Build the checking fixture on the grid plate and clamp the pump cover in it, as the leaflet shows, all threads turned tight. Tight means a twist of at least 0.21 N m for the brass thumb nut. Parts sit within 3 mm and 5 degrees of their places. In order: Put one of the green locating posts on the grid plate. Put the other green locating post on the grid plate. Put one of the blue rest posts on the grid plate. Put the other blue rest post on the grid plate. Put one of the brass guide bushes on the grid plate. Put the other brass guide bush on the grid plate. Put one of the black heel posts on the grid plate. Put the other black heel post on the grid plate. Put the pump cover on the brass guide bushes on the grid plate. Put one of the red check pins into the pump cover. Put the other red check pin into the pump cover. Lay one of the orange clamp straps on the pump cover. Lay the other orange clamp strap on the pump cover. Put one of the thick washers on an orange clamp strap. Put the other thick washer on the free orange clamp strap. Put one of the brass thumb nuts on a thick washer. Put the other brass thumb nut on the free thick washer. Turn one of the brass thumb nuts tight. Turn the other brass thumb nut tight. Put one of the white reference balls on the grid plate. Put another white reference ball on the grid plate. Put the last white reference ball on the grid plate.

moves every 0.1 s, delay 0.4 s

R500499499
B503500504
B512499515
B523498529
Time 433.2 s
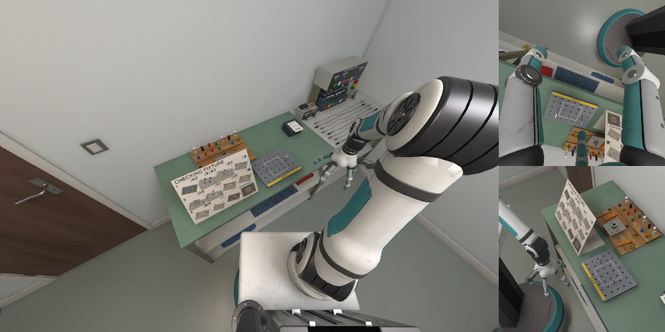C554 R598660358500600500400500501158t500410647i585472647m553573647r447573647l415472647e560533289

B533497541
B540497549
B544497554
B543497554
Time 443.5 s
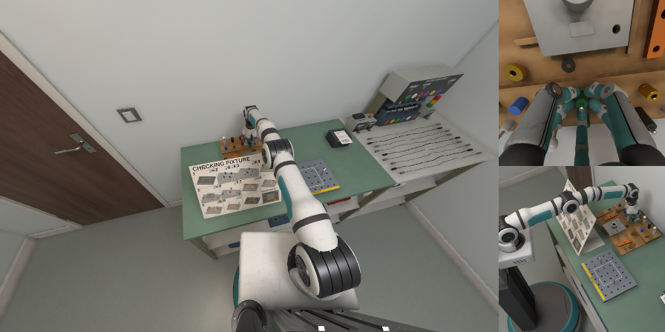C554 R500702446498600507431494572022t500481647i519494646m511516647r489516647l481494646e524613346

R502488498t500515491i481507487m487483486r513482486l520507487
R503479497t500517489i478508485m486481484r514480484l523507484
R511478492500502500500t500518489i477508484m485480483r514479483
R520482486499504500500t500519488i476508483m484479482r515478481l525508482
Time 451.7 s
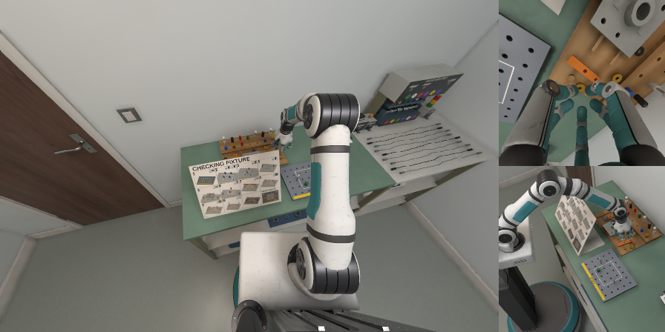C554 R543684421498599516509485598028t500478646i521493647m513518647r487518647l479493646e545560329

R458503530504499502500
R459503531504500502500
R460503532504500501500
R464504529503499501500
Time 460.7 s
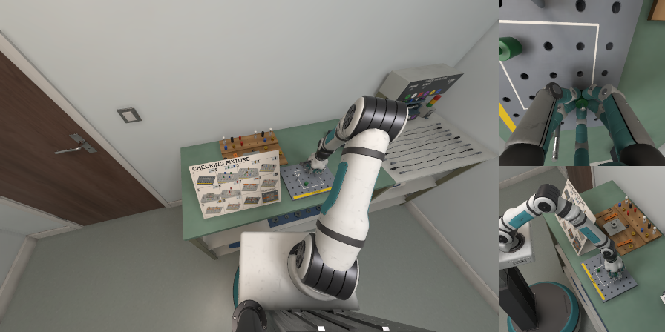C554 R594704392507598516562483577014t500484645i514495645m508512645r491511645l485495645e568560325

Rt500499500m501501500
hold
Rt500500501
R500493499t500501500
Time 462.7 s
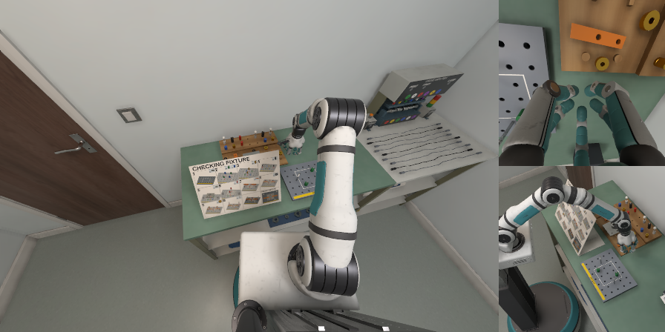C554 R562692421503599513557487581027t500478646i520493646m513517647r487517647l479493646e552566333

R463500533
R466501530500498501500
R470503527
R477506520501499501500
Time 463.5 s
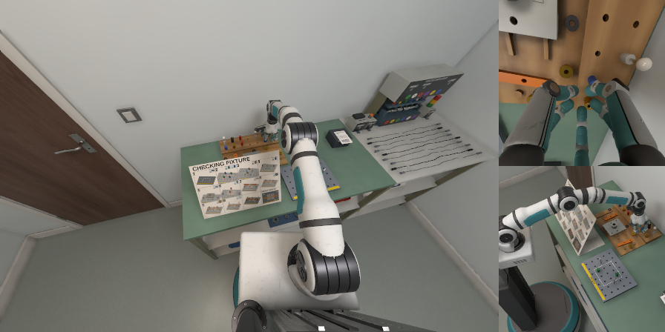C554 R532693448500599511552491585027t500478646i521493646m513517647r487517647l479493646e538597346

hold
hold
hold
hold
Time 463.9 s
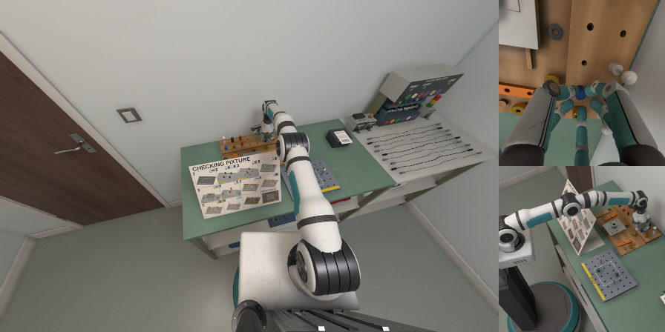C554 R526696453499599512551491585027t500478646i521493646m513517647r487517647l479493646e536606347

R502498499
hold
R502499498
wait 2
R501506499t500498500i501500500m501502500r499502500l499499500
R501513499
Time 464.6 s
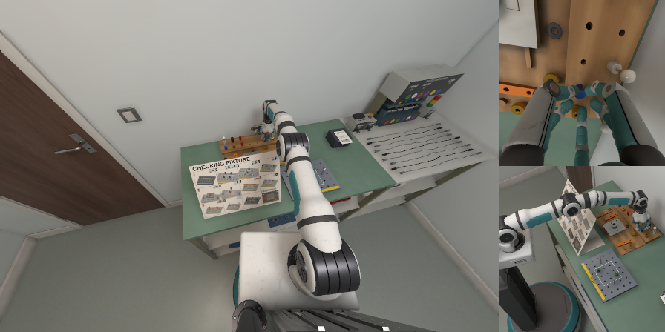C554 R526696453499599512551490585027t500478646i521493646m513517647r487517647l479493646e536607347

R501515498
R501509499l499500500
R501504498
R501500498
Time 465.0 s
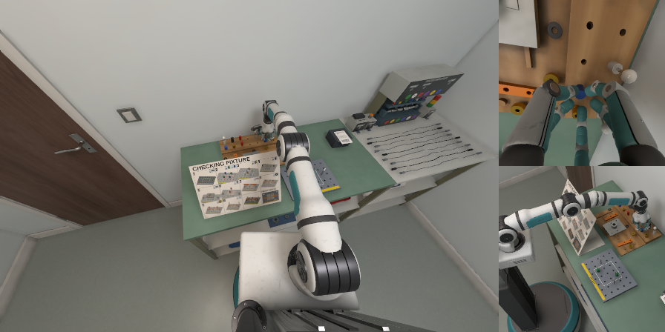C554 R526696453499599512551490585027t500478646i521493646m513517647r487517647l479493646e536607347

hold
hold
Rm500499500r500499500
Rt500503500i497501500m498497500r502496500l503501500
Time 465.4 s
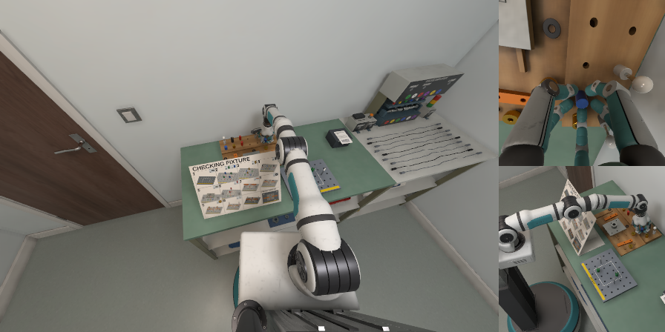C554 R526702453499599512551491585031t500476646i522493646m514519647r486519647l478493646e536612347

Rt500504500i496501500m497496500r503495500l504501500
Rt500504500i496501500m497496500r503495500l504501500
Rt500505500i496501500m497496500r503496500l504501500
Rt500504500i496501500m498497500l504502500
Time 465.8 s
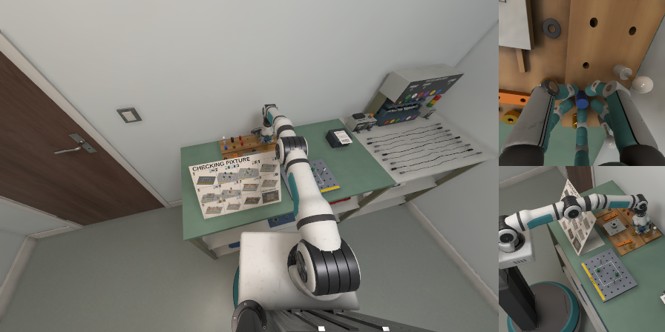C554 R526702453499599512551490585031t500477646i522493646m513519647r486519647l478493646e536611347

Rt500506497i491503495m494492495r507491494l509503495
Rt500515491i479507487m487482486r514481485l521507487
Rt500521486i471510478m482474477r519474476l529509478
R501493498m482476478
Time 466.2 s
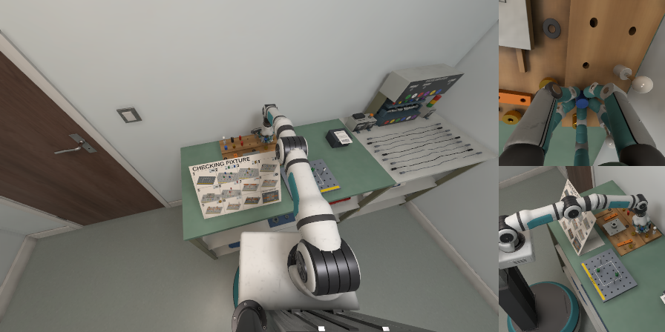C554 R526702453499599512551490585019t500482646i517494647m510514647r490514647l482494647e536611347

R501484498t500522485i471510477m481475476r519474475l529510477
R507479493i471510476m481475476l530510476
R515481484500501500500r519473475
R522484476500502500500
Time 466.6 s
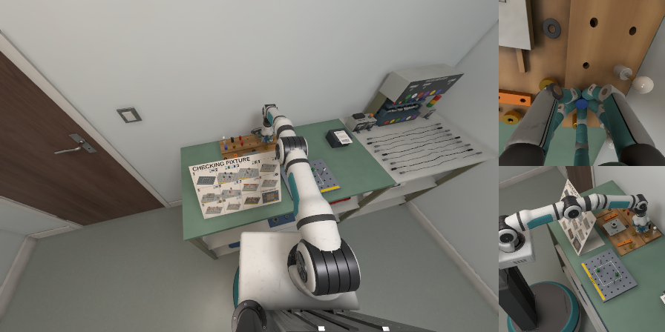C554 R526702453499599512551490585014t500484645i514495645m508511645r491511646l486495645e536611347

R528490468500502500500
R533495463499503500500
R535498461499503500500
R535499461499503500500
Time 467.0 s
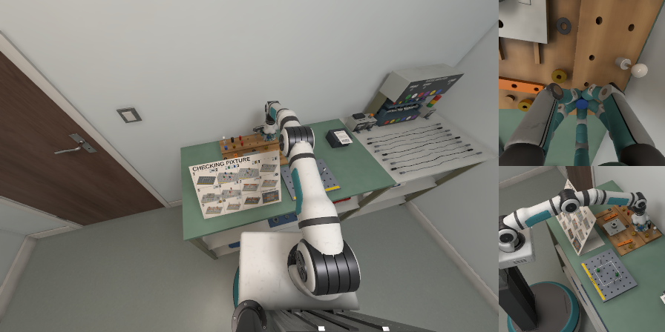C554 R530695449499599512552490585013t500485645i514495645m508512645r491511645l486495645e537599346

R535499461499503500500
R536499461499503500500
R536500460499504500500
R536500461499504500500
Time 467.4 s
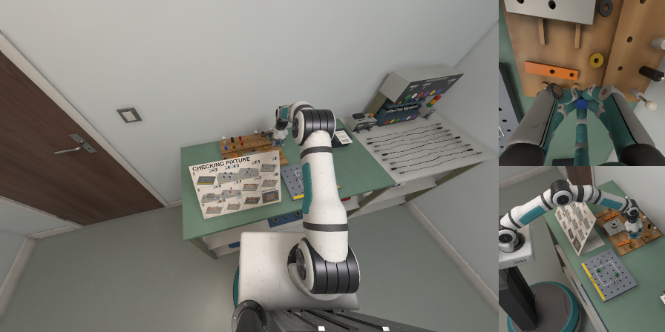C554 R544693433499599512555490583013t500485645i514495645m508512645r491511645l486495645e543578340

R535499461499504500500
R535499461499503500500
R535499461499503500500
R535499461499504500500
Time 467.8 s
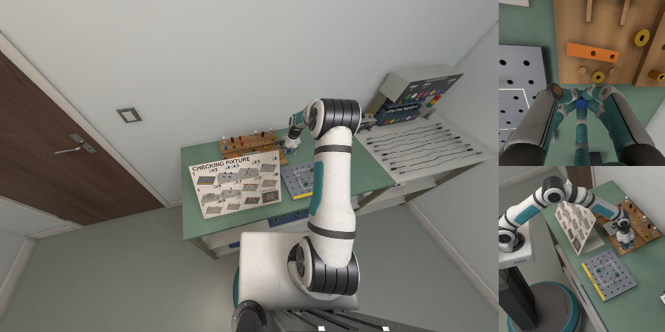C554 R557693419500599512559491580013t500485645i514495645m508512645r491511645l486495645e550566333

R535500461499504499500
R535500461499503499500
R535500462499503500500
R534502463499503500500
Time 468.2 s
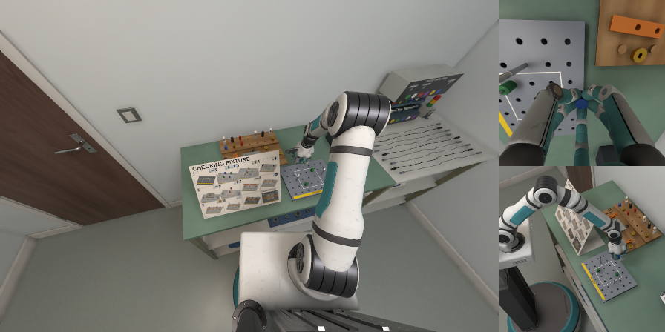C554 R574693400500599511564492577013t500485645i514495645m508512645r491511645l486495645e558558325

R531506465499502500500
R526509472499502500500
R516511482
R507510491500501499500
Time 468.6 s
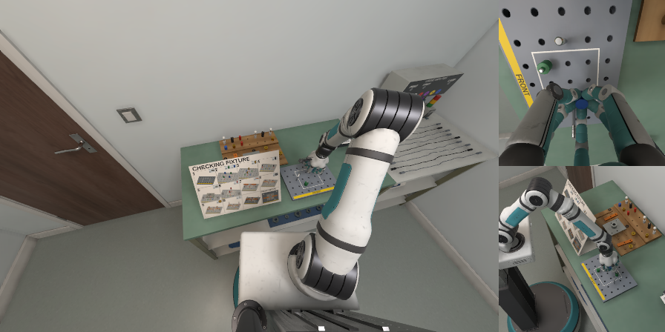C554 R589694383501600510568492573013t500485645i514495645m508512645r491511645l486495645e565552318

R502505496
hold
hold
R500499500
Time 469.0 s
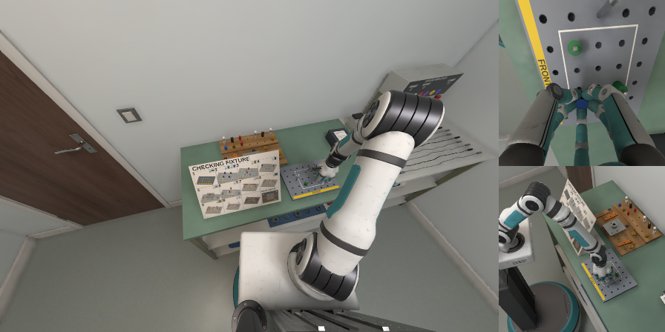C554 R598698373500600509569493572013t500485645i514495645m508512645r491511645l486495645e571552315

R500500500
R499502500499500500500
R499503501498500500500
R499504501
R500504499
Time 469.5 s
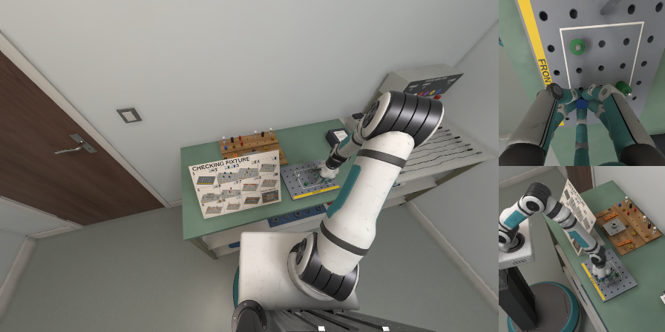C554 R599699373501600509570493571013t500485645i514495645m508512645r491511645l486495645e572553315

R500504499
R500504499
R500505499
R500504499
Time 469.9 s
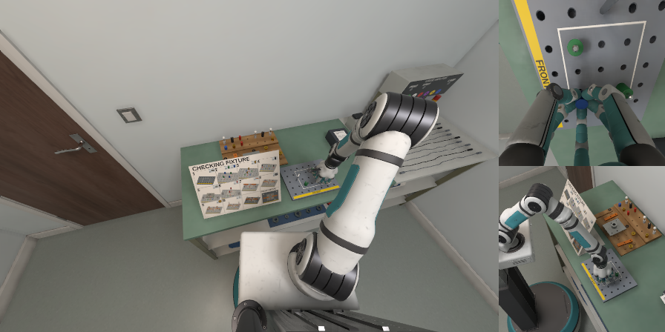C554 R599701373501600507570494572013t500485645i514495645m508512645r491511645l486495645e572554317

R500502499
Rt500523484i471510477m482474476l530509476
hold
hold
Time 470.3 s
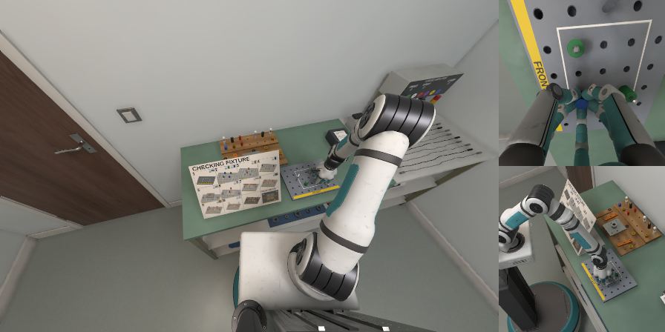C554 R599703373501600507570494572013t500485645i514495645m508512645r491511645l486495645e573556318

Rt500516490i479508486m487481485r514479484l523507485
Rt500505497i493502496m496494496r504493496l507502496
Rt500499500i501500500m500501500r500501500l499500500
hold
Rm500500499r500500499
Rt500500499i500500499m500500499r500500499l500500499
Rt500497500i502499500m502502500r498502500l497499500
Rt500496500i503499500m502503500r498503500
Ri503499500l497499500
Ri503499500m502503500r498503500l498499500
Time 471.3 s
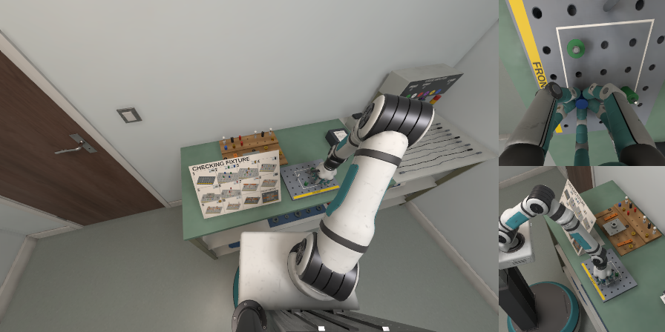C554 R599704373501600507570494572018t500483645i516494645m510514645r490513646l484495645e573556319

Rt500499501i503499501m502503501r498503501l498499501
Rt500498501i503499501l498499501
R500496500
R500487500i502500501m501501501l498500501
R497478501
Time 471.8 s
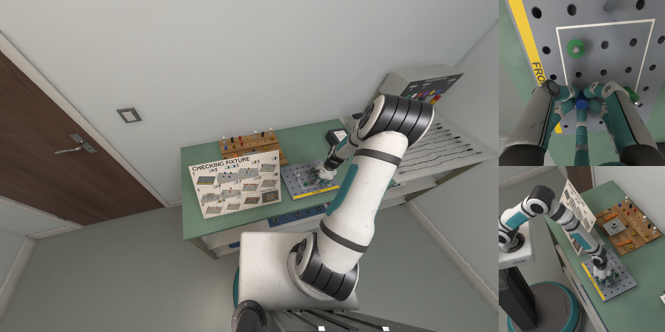C554 R599704373501600507570494572025t500479645i519493645m512516645r488516646l481494645e573556319

R486473508500498500500
R474473516500496500500
R463479523500495500500
R456487527500495500500
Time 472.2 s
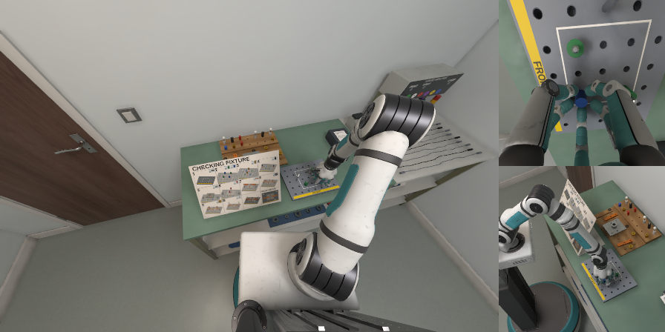C554 R599702373501600507570494572030t500477646i522493646m513518646r487518647l479493646e572555317

R453492528501495500500
R453495527501495500500
R453497526501494501500
R452499525500493501500
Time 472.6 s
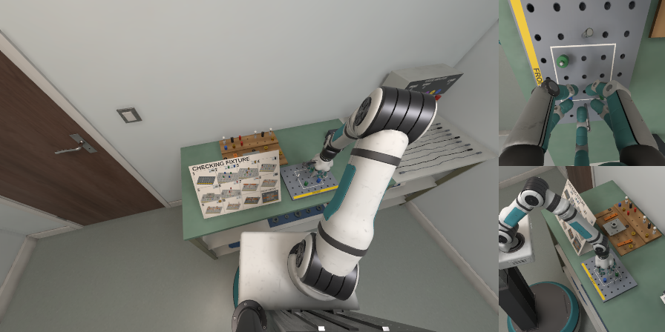C554 R588691380501600507566494575030t500477646i522493646m514519647r487518647l478493647e565550315

R451500524500492501500
R451500524501492501500
R451500522501491501500
R450499521502490500500
